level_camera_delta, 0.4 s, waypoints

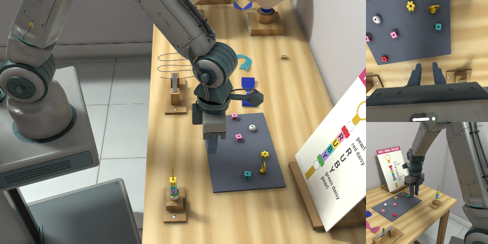R 51 713 647, 0 100 0, 1 0 -100, 25. Camera 798, -2 70 71, 100 2 0

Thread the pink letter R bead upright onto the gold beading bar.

R562533645500500500500
